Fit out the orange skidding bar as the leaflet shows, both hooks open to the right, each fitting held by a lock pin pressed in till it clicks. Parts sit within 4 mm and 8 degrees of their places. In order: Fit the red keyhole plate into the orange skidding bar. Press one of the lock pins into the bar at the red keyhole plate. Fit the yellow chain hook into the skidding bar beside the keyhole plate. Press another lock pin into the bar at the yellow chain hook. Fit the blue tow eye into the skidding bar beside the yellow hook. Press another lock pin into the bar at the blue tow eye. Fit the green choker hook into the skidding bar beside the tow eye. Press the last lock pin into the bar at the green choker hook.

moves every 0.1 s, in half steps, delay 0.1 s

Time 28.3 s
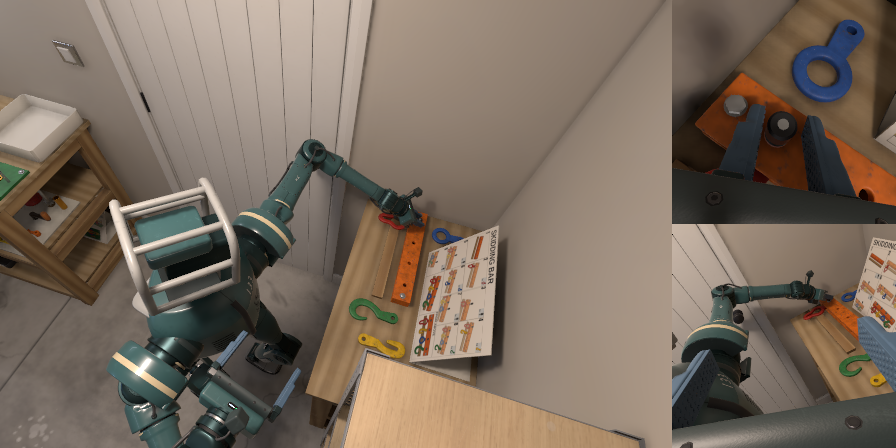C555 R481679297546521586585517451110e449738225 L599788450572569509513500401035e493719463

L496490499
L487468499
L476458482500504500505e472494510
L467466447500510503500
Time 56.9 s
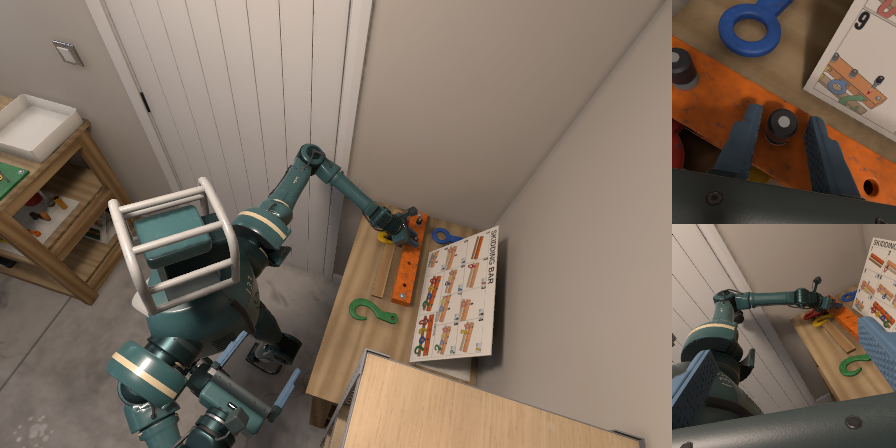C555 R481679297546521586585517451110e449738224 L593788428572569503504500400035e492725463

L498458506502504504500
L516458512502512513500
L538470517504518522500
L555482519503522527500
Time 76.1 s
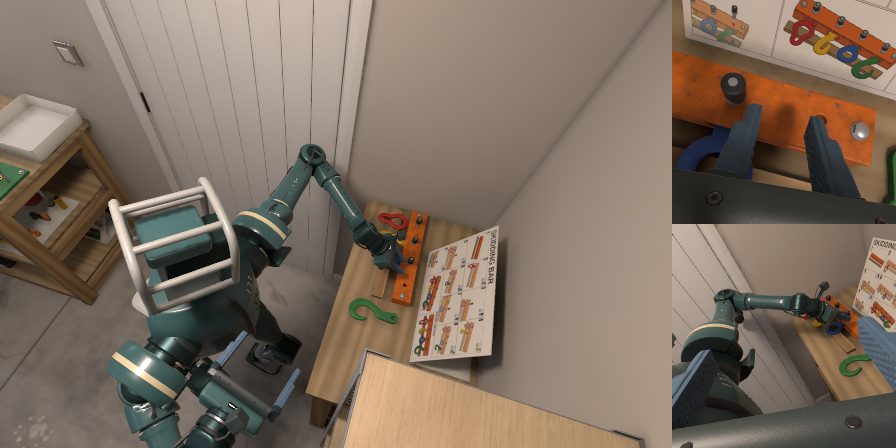C555 R481679297546521586585517451110e449738225 L572781392565574483472502404035e495725462

L433514407507536517500
L433514409505536518500
L440510420505532515500
L451508438504526511500
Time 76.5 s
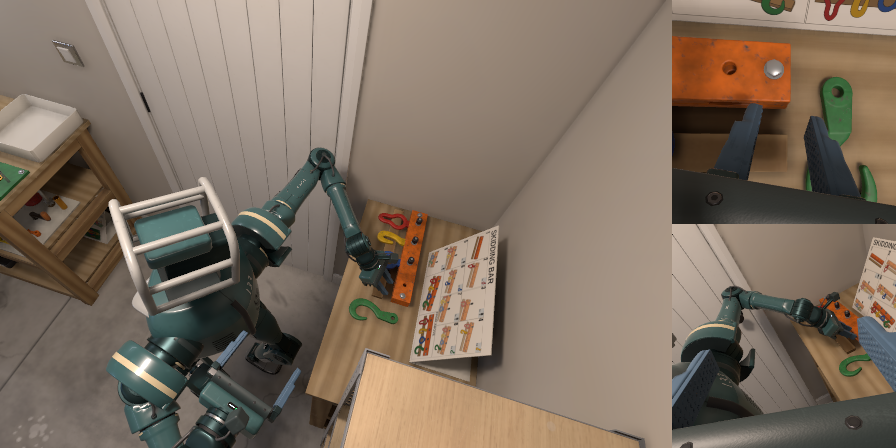C555 R481679297546521586585517451110e449738225 L558784373549582472449501414035e505725457

L469506459502516507500
hold
L498500496499502502500
hold
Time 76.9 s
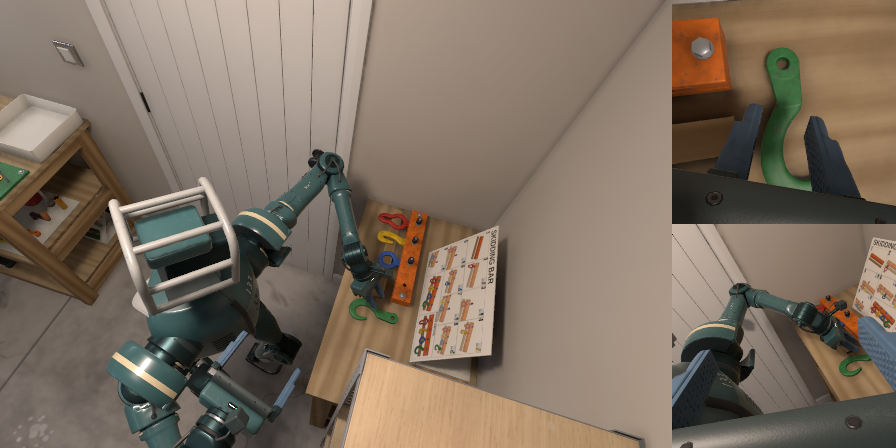C555 R481679297546521586585517451110e449738225 L553785366543585468440500420035e508725455

L502500501500500500500
L499510502
L495530503500502500500
L492548506500504500500
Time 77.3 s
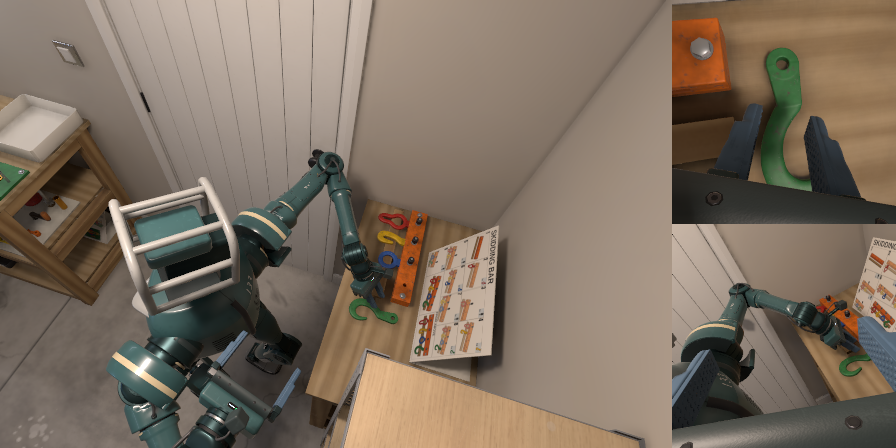C555 R481679297546521586585517451110e449738225 L552786367543585468440500420035e508725455

L492556506500504500500
L495552503500504500500
L496544502
L500534500
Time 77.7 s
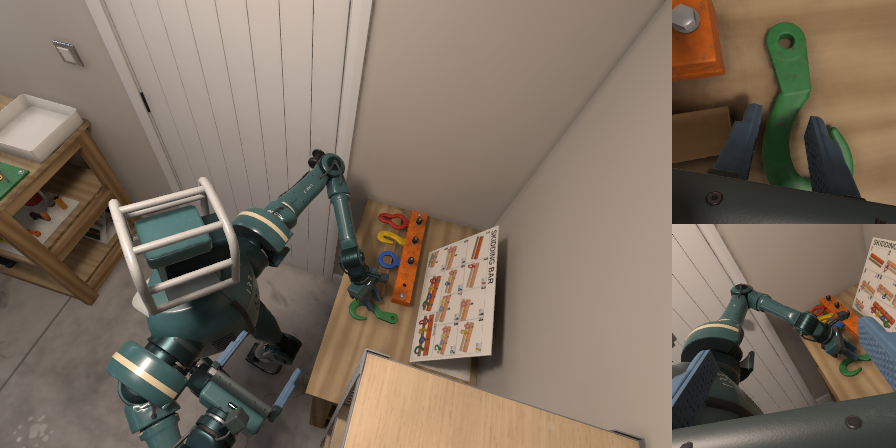C555 R481679297546521586585517451110e449738225 L551798368542585467438500422035e509727454

L500524500
L500516500500500500465
L500508500
hold
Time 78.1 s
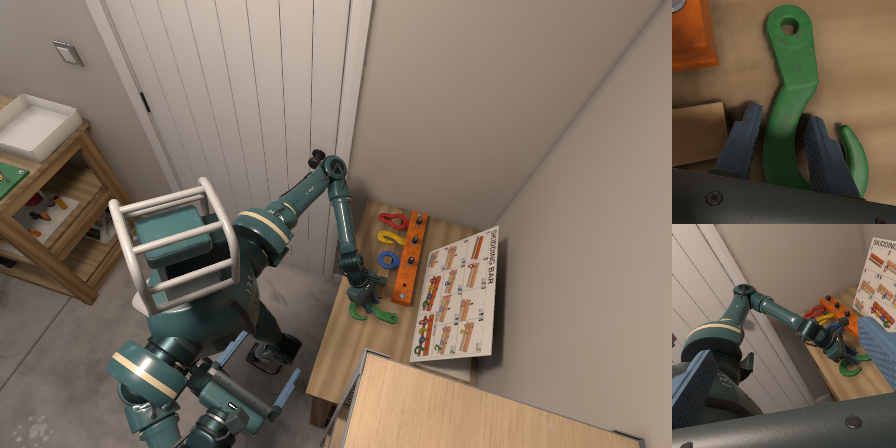C555 R481679298546521586585517451110e449738225 L551801367542584466438500422035e510727454

L500510500
hold
hold
hold
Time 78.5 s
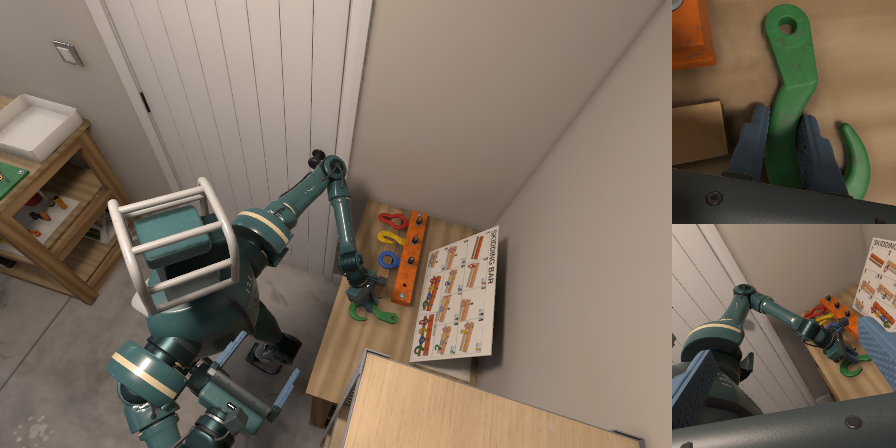C555 R481679297546520586585517451110e449738225 L551801367542584466438499422023e510727454

hold
L503488503
L503466505
L511438515
L516426530
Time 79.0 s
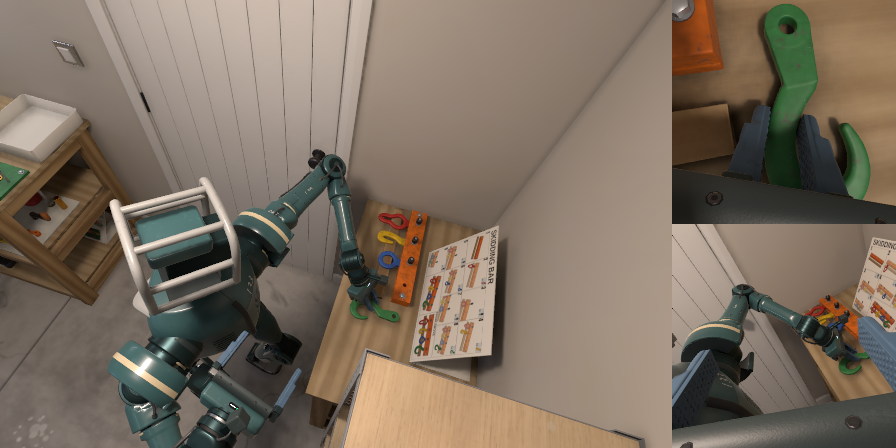C555 R482679297546521586585517451110e449738225 L552795369541585467438500422023e508726456

L530426553498502499500
Re500502500 L540434570e431498536
L545440576498502499500e434506530
L541446571497502497500
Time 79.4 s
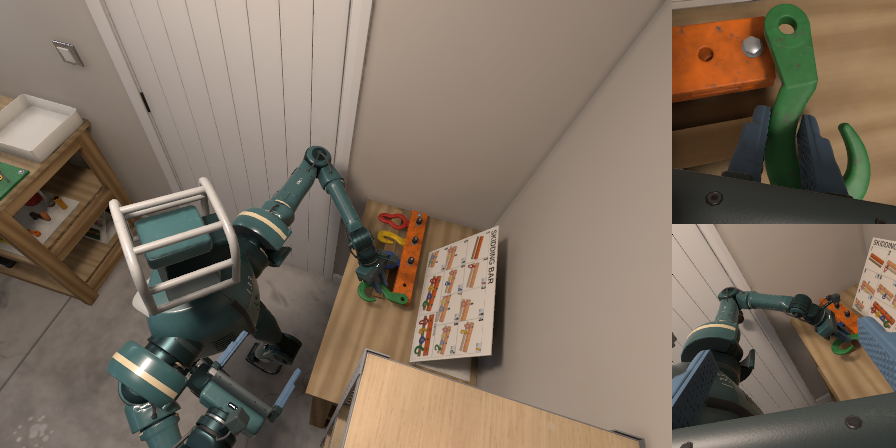C555 R482679298546521586585517451110e449738225 L559782382541585466437500423023e495725462

L534456559
L524470542
L513482519
L503492505
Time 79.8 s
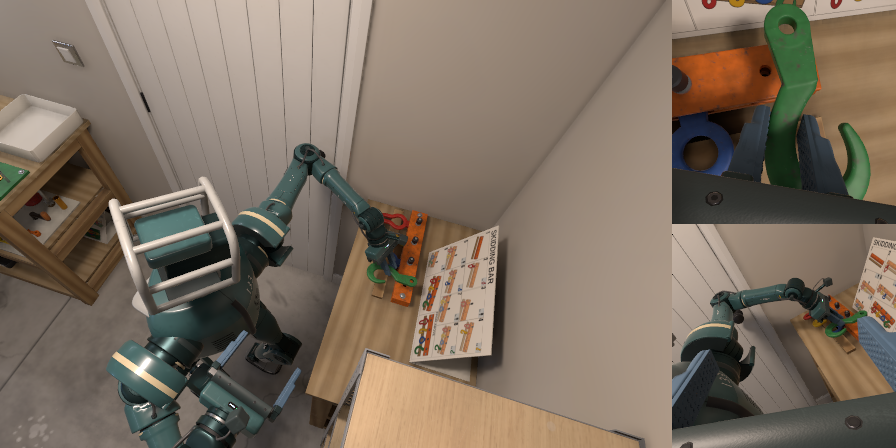C555 R482679298546521586585517451110e449738225 L564775391541584465436500423023e490726464

L500496500
hold
L496500502
L485510508497502500500
L470524516
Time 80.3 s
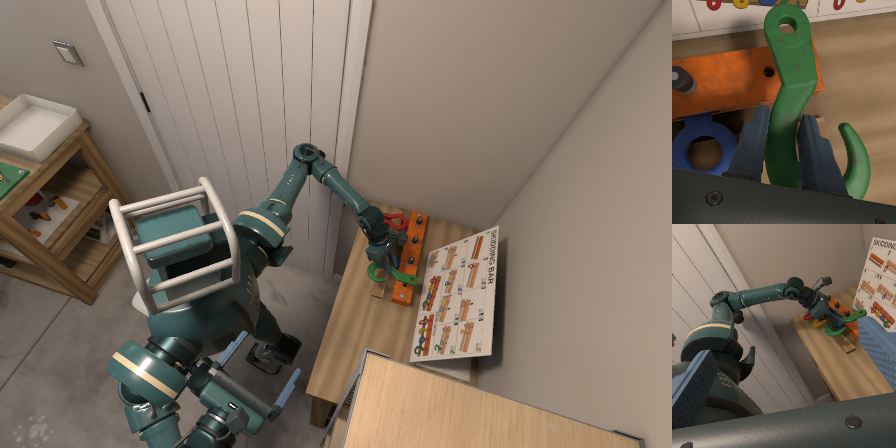C555 R482679297546521586585517451110e449738225 L563776391541584465436500423023e488726465

L452542527500502500500
L438556534500504500500
L437564535500504500500e433500510
L445566529e451500505
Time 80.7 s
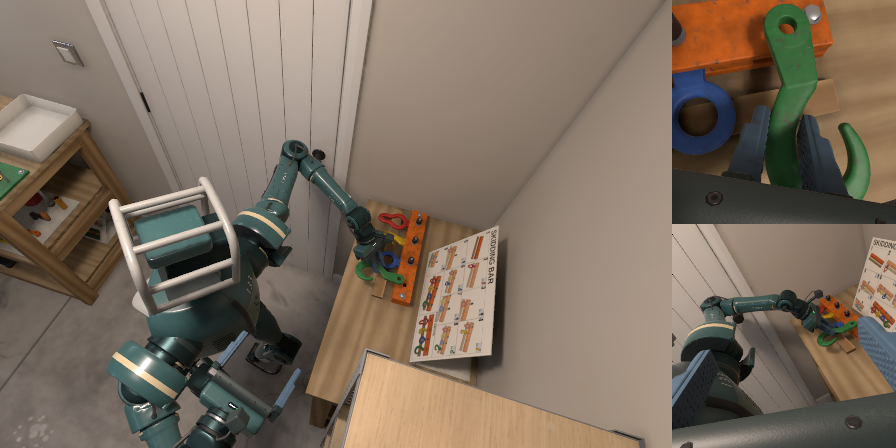C555 R481679297546521586585517451110e449738225 L552787398541584464434500425023e476725467

L467558516500502503500e480498501
Re500502500 L490544505e508500499
L518524495e531502495
L539506489e545506491
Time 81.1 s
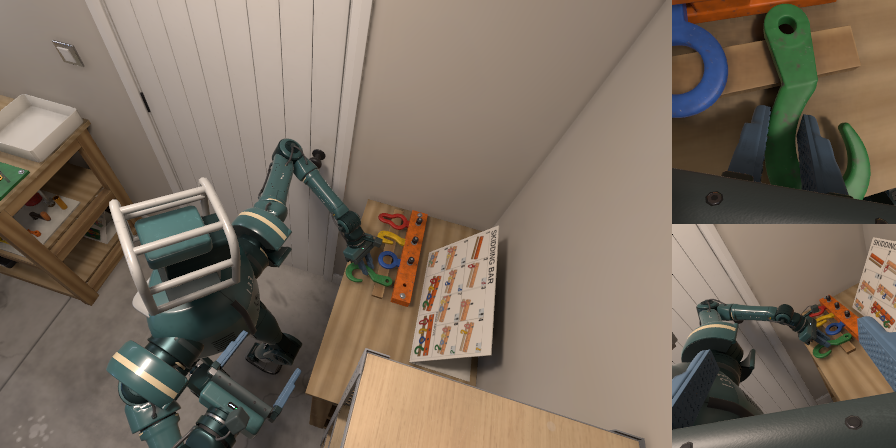C555 R482679298546521586585517451110e449738225 L550797399540584464434499425023e476725467

L550500485
L554502484
L553502482498500499500
L546504484
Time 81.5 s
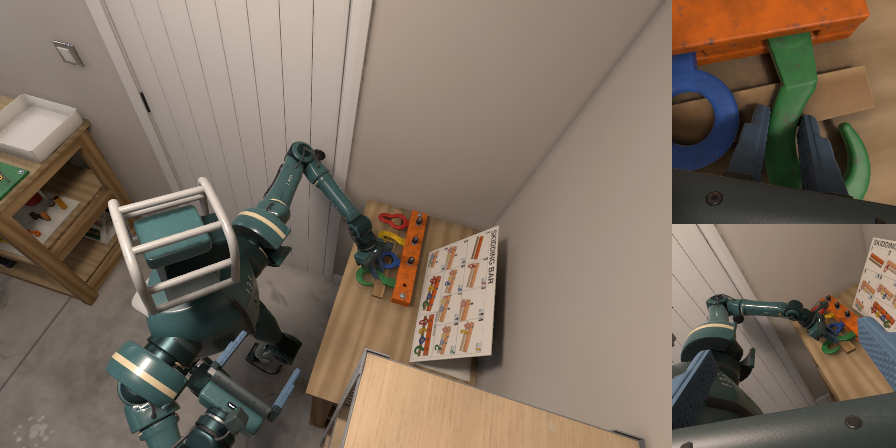C555 R481679297546521586585517451110e449738225 L560797396540584464434499425023e487726465

L528502490
hold
hold
L506502500
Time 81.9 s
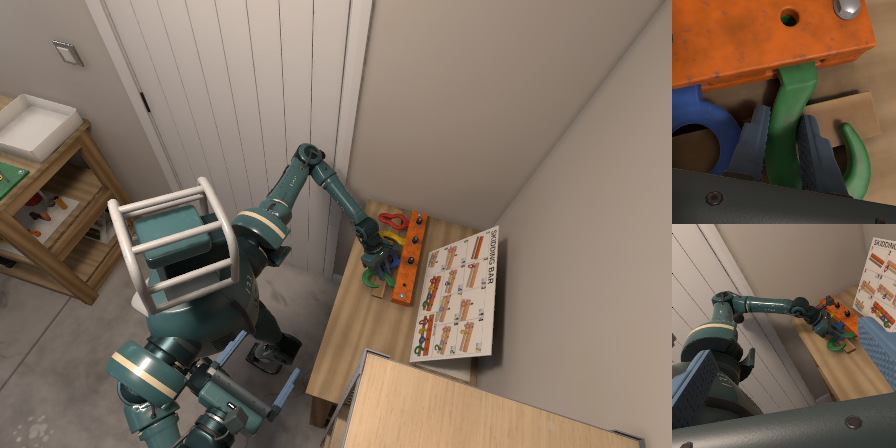C555 R481679298546521586585517451110e449738225 L563797395539585464433499425023e490726464

hold
L507504498498498499510
L507504498498498499509
hold
hold
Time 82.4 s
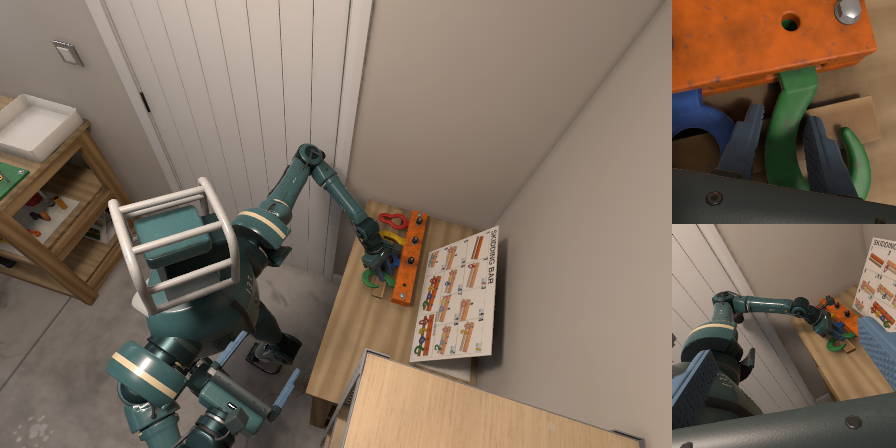C555 R481679297546521586585517451110e449738225 L564797395540584464434499425032e491726464

L500502500
L499488502
L497468500
L496448499
L495438490498500499504
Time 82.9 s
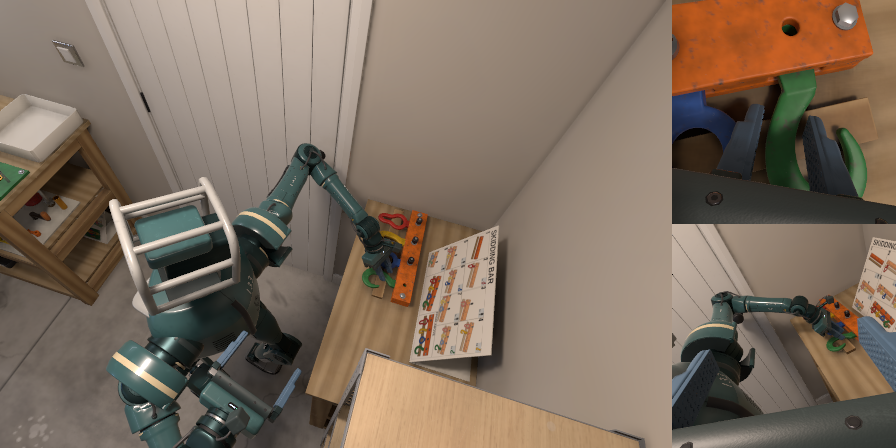C555 R482679297546521586585517451110e449738225 L564793395540584464434499425032e488726465

L499448456497500497500
L503464420497498495500
L508476397495498493500
L509478390495496493500
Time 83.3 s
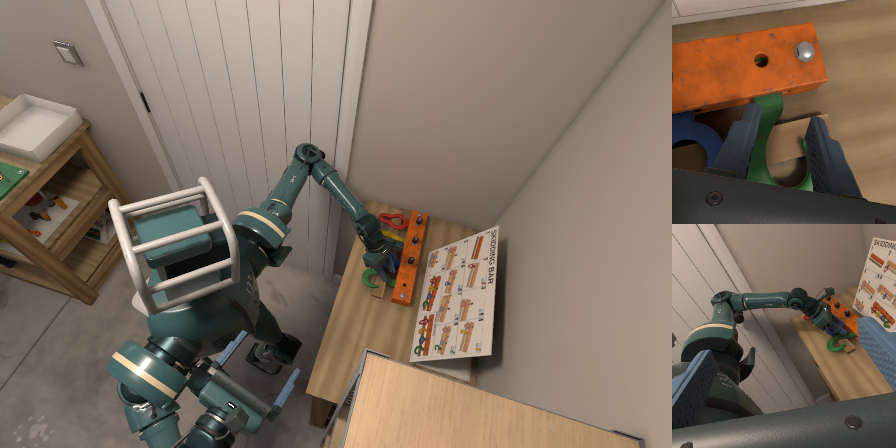C555 R481679297546521586585517451110e449738225 L564783381543582462435500424036e496725462

L507480389495496493500
L507482389494496492500
Re500500500 L507482386492498493500e589488435
L507480389492498493500
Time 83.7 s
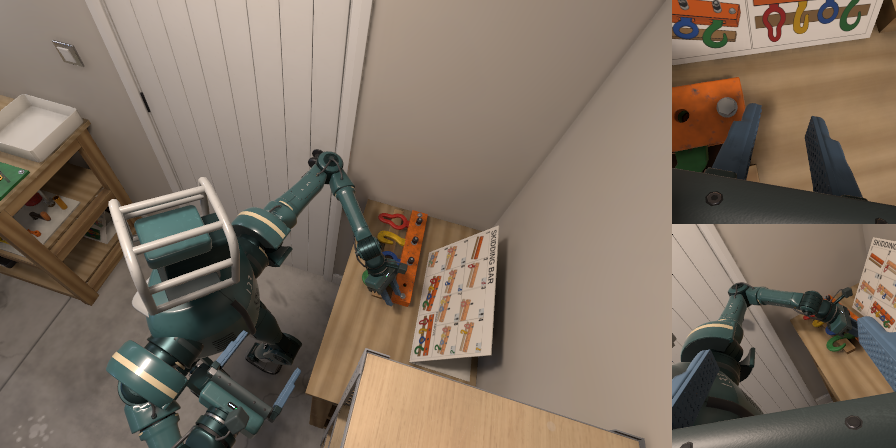C555 R481679297546521586585517451110e449738225 L565780361548579461436500423036e515724450

L509480390494496492500
L510484392495496493500
L518486391495496493500
L526490392495496493500
